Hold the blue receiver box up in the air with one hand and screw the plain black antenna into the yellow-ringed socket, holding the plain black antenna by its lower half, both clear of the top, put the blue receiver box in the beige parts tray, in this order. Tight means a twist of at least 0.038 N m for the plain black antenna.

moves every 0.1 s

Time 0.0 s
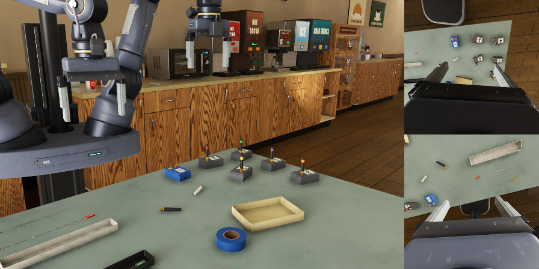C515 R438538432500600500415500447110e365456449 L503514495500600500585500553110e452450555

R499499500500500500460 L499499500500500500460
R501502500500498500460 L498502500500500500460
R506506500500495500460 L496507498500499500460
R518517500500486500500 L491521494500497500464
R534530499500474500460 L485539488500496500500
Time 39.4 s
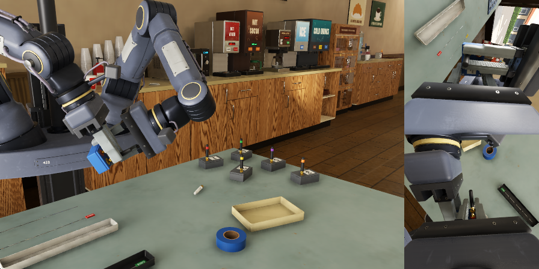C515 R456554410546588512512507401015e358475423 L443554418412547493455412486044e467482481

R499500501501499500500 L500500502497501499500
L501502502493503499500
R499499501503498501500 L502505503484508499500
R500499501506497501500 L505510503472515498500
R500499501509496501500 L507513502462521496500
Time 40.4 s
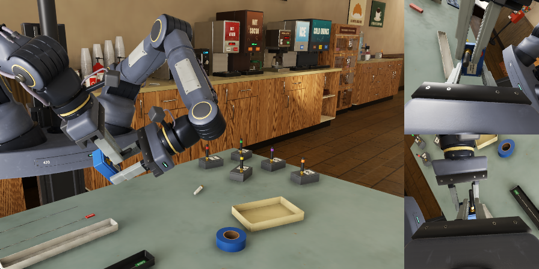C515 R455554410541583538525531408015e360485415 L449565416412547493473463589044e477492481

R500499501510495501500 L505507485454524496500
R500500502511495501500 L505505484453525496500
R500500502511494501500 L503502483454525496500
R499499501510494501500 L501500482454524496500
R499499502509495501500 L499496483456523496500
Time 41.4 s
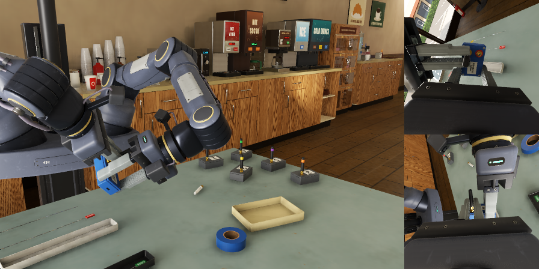C515 R455554410531569565536555425009e369501410 L450564402412547492535575556044e480507476

R500500502500500500497 L499499501501499500500
R499500501499500500500 L499500502506497501500
R500499501497502500497 L500502506514493501500
R500500501495503500500 L501504510525487502500
R500500502493504499500 L501504514534482503500
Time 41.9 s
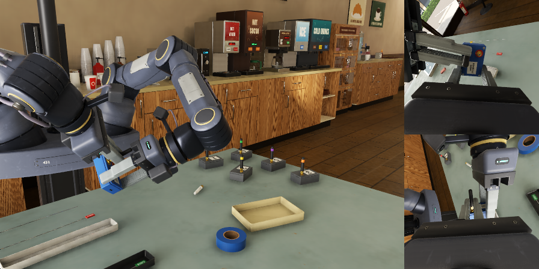C515 R455554410533572561534551421008e368499411 L451566404412547493525559577044e480506477

R499500501491505499500 L500503516539479503500
R499499501490505499500 L499500517540478503500
R499500501491505499500 L497499517540478503500
R500500500491505499500 L497497516541478503500
R500500500491505499500 L496494516541479504500
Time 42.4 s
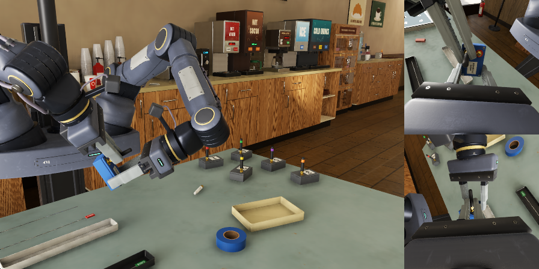C515 R455554410539580546527537411008e362490413 L450566412412547492487493599044e480498480

R500499501491505499500 L494491515541479504500
R499500501491505500500 L493490514541478503500
R500500501491505500500 L493488512540478503500
R500500501491504499500 L493487509539479504500
R500500501491505499500 L492486507540479504500
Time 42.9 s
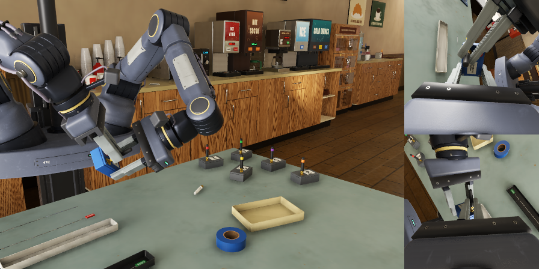C515 R456554410543586529520522405008e359482417 L447561418412547492458431559044e475488482

R499500500491505499500 L491485504540479503500e483487496
R500500501491505499500 L491485502539479503500
R500500501491504499500 L492485499538479503500
R500500501493504500500 L494488499531484503500
L496491498521489502500
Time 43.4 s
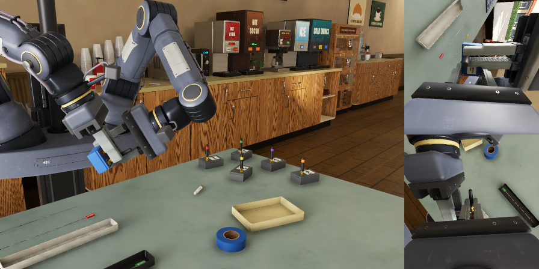C515 R456554410545588513512508401008e358475422 L444555419412547493454412492044e468482481

R500500501498501500500 L498495499510495501500
L498498500
hold
L499499501499500500500
hold
R500499501500500500507
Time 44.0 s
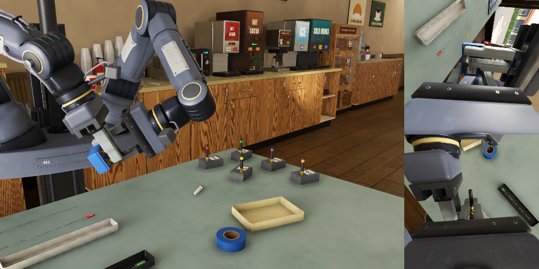C515 R456554410546588512512507401008e358474423 L444554418412547492455412485044e467482481

hold
hold
hold
R499499501501500500500 L500500501498501500500
R499499501502499500500 L501502502494503499500
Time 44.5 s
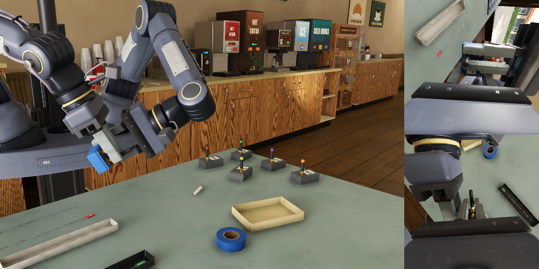C515 R456554410545588513512508401015e358475423 L444554418412547492454412488044e467482481

R499500501503498500500 L502505503484509498500
R500499501506497500500 L505509504471516497500
R500499501508496500500 L508513502461521497500
R500499501510495501500 L508515500457523497500
R499499501510494501500 L508516497455524496500
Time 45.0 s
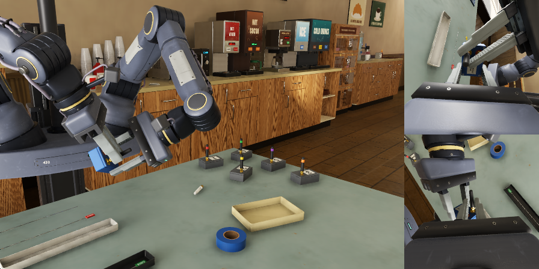C515 R456554410543586527519521404015e359480419 L447560419412547493457426551044e472486482

R499500502510494501500 L508514494454524496500
R499499502510494501500 L507512491453525496500
R499499501510495501500 L506510488454524496500
R499499501510495501500 L505508485454524496500
R499500502510495501500 L504505484454524496500
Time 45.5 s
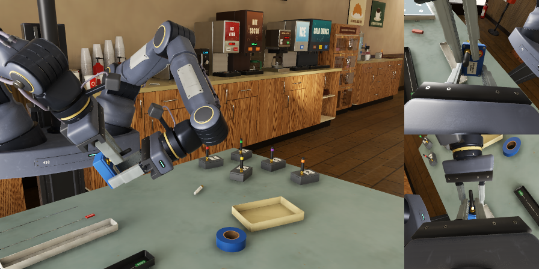C515 R455554410538580546527538411015e362489414 L450566412412547492488494599044e479496480

R500500502511494501500 L503502483453525496500
R500499502511494500500 L501499482453525496500
R500499502510495500500 L499497483455524496500
R499499501509495501500 L498494485457523496500
R499499501507496501494 L498493488464519497500
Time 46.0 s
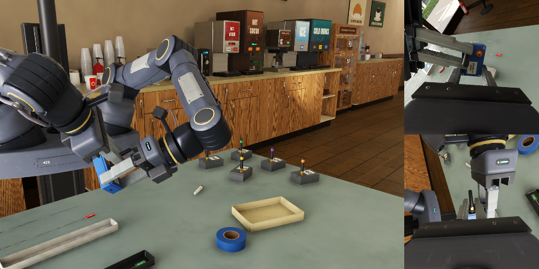C515 R456554410532571563535553422015e368498411 L451565403412547493529565570044e480506477

R499499502505497500500 L498494493477512498500
R499499502503499500494 L498496497488506499500
hold
L499499502501499500500
R500499501499500500497 L500501503505497500500
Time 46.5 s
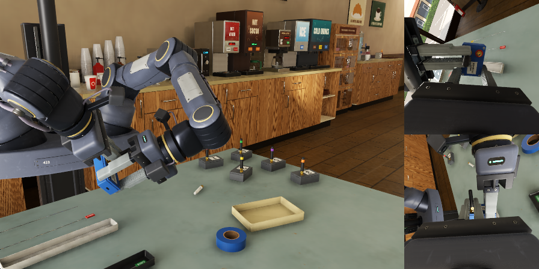C515 R455554410531569566536556425008e370501410 L450564402412547492534574558044e480507476

R500499501496502500500 L500502506514493501500
R500499500494503499497 L501504510525487502500
R499499501492504499500 L500505514534482503500
R499500501491505499500 L500504516538480503500
R499499500491505499500 L499502517540479503500
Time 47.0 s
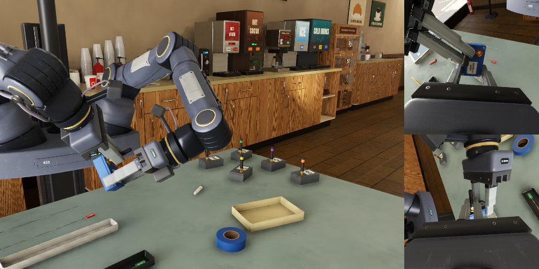C515 R455554410536576555531545417008e365495412 L451567408412547492511535593044e481504478

R499499500491505499500 L498499517540479503500e494483503
R500499500491505500500 L497497517540478503500
R500499500491505500500 L496495517541478503500
R500499501491505499500 L495493515540479503500
R499500500491505499500 L493491514541479503500
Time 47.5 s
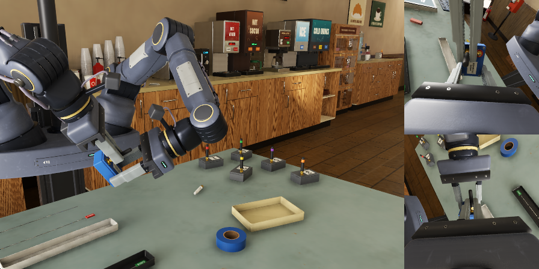C515 R456554410541583539524531408008e361487415 L450565415412547492474465590044e478494481

R499499500491504499500 L492488512541478503500
R500499501491504499500 L492487510540478503500
R500499501490505499500 L492486507540479503500
R499499501491505499500 L491485505541479504500
R499499500491505500500e498489508 L491485502540479504500
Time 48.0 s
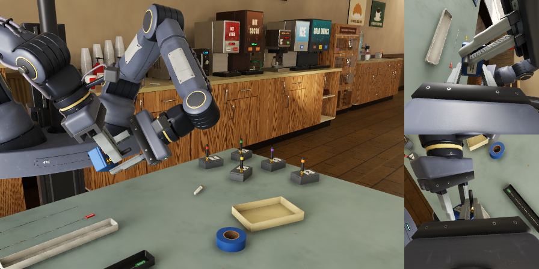C515 R455554410545587522517516403008e358479419 L446558419412547493453417531044e472485482

R500500500492505500500 L492486499538480503500
R500500501493504500500 L494489499531483503500
R500499501496502499500 L496493499519489502500
R499499501498501500500 L498496500510494501500
L499498500
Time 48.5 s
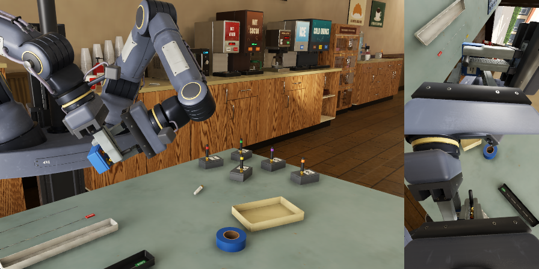C515 R456554410546588512512507401008e358475422 L443554418412547492454412486044e467482481

hold
hold
R499499501500500500507
hold
hold
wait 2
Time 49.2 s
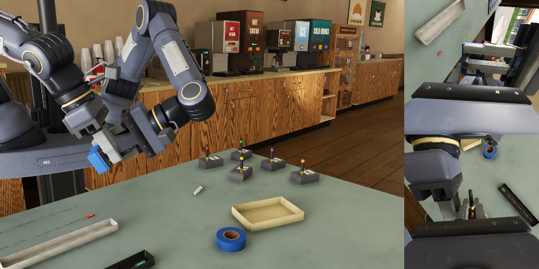C515 R455554410546588512512507401015e358475422 L444554418412547492454412486044e467482481

R500499501
L500500501498501500500
R500499501501499500500 L500501502494504499500
R500499501503498500500 L502505502484509498500
R499499501507497500500 L505509503471515497500
R499500501509496501500 L507513502461520497500
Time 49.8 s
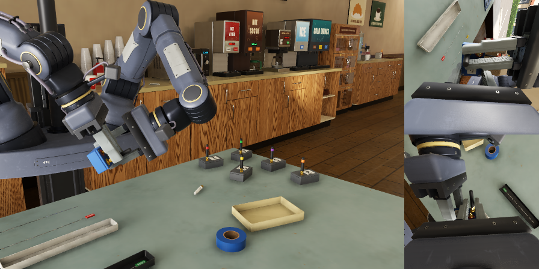C515 R456554410545588517514512402015e358477421 L445556419412547492452413510044e469483482

R500500502510494501500 L508515500456524497500
R500499502510494501500 L508515497454525496500
R500499501510495500500 L508514494455524496500
R499499501510495501500 L507512491453524496500
R499500501510494501500 L506510488454525496500
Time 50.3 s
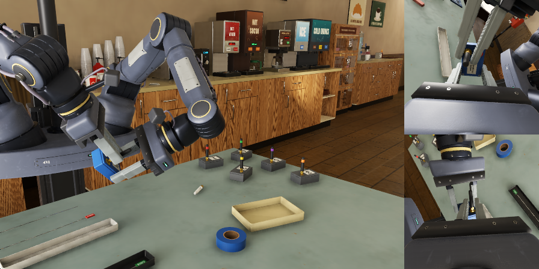C515 R456554410541584537523529407015e360485415 L449564416412547492469456584044e477492481

R499499502510494501500 L505508485454525496500
R499500502510495500500 L504505484454525496500
R499499502510495500500 L503502483454524496500
R499499501510495501500 L501499483454523496500
R499499501510494501500 L499496483455523496500
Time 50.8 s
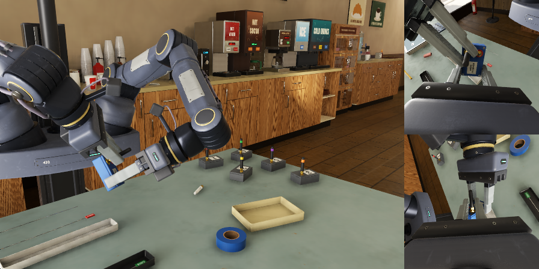C515 R455554410536576555531546417015e365495411 L451567408412547492510534593044e481503479

R500499502510494501500 L498494484456523496500
R500499502508496501494 L497493488465519497500
R499499502505498500500 L497495493477512498500
R499499502502499500494 L498496498489506499500
L499498500
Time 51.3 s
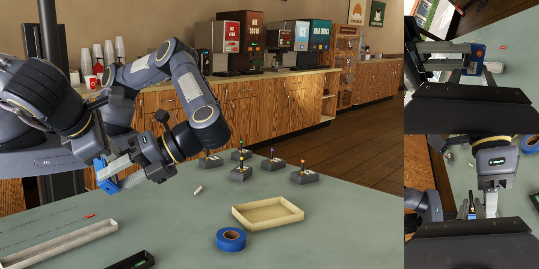C515 R455554410531569565536555425009e369501410 L450564402412547492535574557044e480507477

R500499501499500500497 L500499501501500500500
L500501503505497501500
R500499501497501500497 L500502506514492501500e498497499
R500500501494503500500 L501504510525487502500e497494500
R499499501492505499500 L500504514534482503500
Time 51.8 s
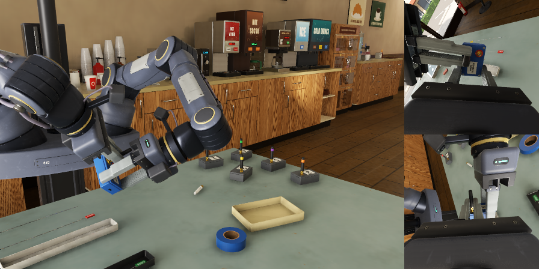C515 R456554410532572562534552422008e368499411 L451566404412547492527563573044e480506477

R499499501491505499500 L500503516538479503500
R499499500491505499500 L499501517539479503500
R500500500491505499500 L498499517540479503500
R499500500492505499500 L496497516540479503500
R499499500491505499500 L495494516541478503500
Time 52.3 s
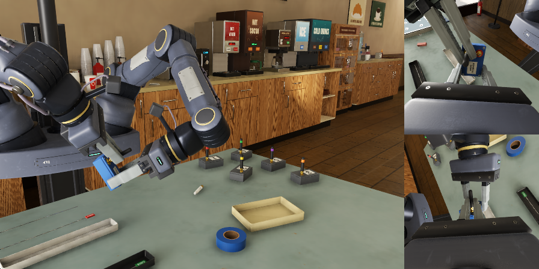C515 R455554410538579547528539412008e362490413 L451566412412547492491500600044e479498480

R500500501491505500500 L494492515540479503500
R500500501491505500500 L494490514540478504500
R500500501491505499500 L493489512541478504500
R500500500491504499500 L493488509540479503500
R499499500491505499500 L492486507540479503500
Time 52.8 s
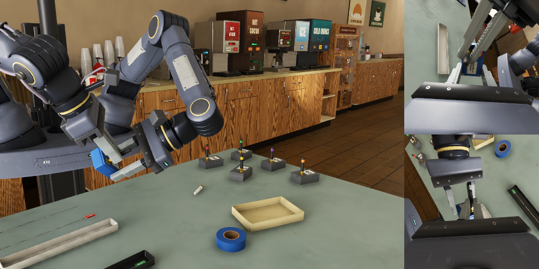C515 R456554410543585531521524405008e359483417 L448562418412547492460436565044e475488482

R500499501491505499500 L492485505540478504500
R499499501491505499500 L491485502540479504500
R500499501491504500500 L492486500538479503500
R499499501493504500500 L494489498531483503500
R500499501496503500500 L496492499520489502500
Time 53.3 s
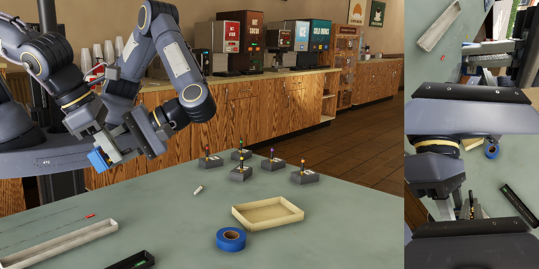C515 R456554410545588514513509401008e358475422 L444555419412547492453412496044e468482482

R499499501498501500500 L498496499511495501500
hold
L499500500501499500500
R500499501 L500500501
hold
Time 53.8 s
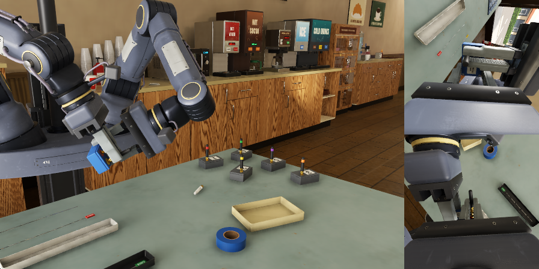C515 R456554410545588513512508401008e358475423 L443554418412547492454412486044e467482481

hold
R499499501
hold
R499499501499501500500 L499499500502499500500
L499498500504498500500
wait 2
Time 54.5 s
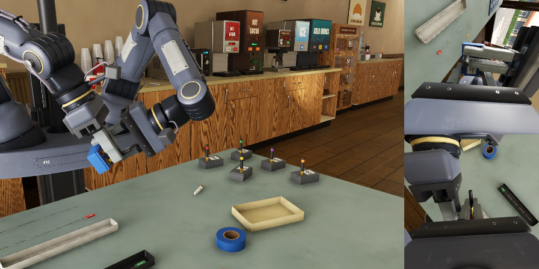C515 R456554410546588512512507401008e358474423 L443554418412547492455413482044e467482481

hold
R499499501500500500509
hold
hold
hold
R498497500
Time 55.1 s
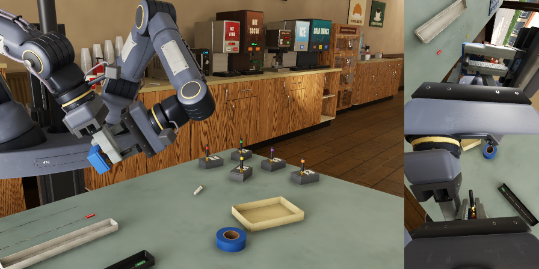C515 R456554410545588512512507401017e358474423 L443554418412547492455413482044e467482481

R496493500
R492485499
R486474498
R480469493
R475470487
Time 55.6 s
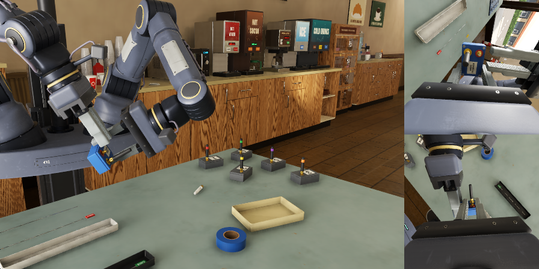C515 R449544407546588511512507401017e352470426 L443554418412547492455413482044e467482481

R472478481 L505499501501500498500
R471485476500500500500 L516500502501499495500
R476491479 L534502505502499488500
R485495487 L556504507504498480500
R494498496 L573504509505498474500
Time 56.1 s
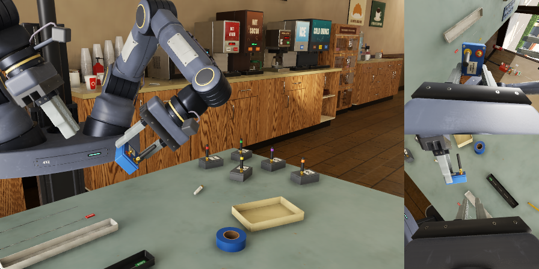C515 R438538398546588511512507401017e343468427 L460555420424564493439425477044e468481482

L581504510506497472500
L585506510505497471500
L585509510505496471500
L585515510505496471500
L587523510504496470500
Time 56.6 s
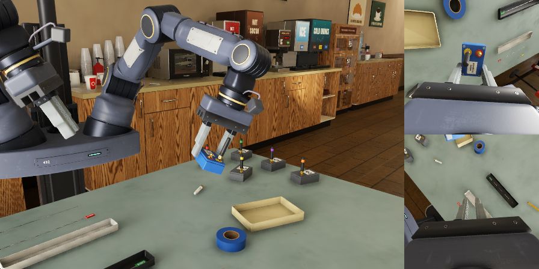C515 R438538398546588511512507401017e343469427 L504560424464593497412465467044e471485481

L581531509503496472500
L576534509503496473500
L560534507502497478500
L536531505501499486500
L515524503
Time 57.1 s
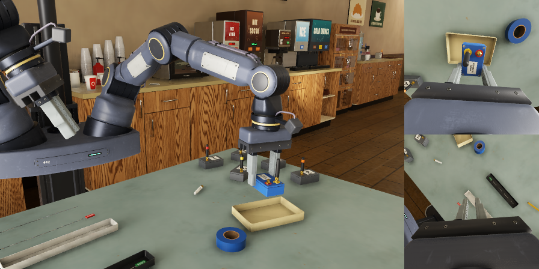C515 R438538398546588511512507401017e343469427 L533576428499600500407499462044e476497477

L504515501500500498500
L500507500
hold
hold
hold
L499501501
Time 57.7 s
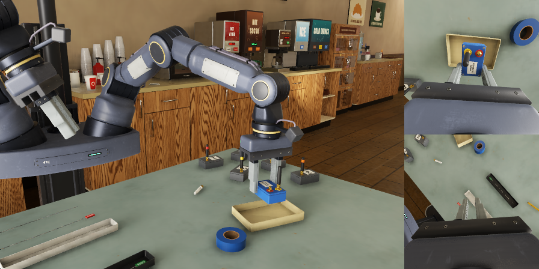C515 R438538398546588511512507401017e343469427 L534580427500600500408500462044e476499477

L499505501
L499513501
L498520501
L498523501
L499521501e499514494
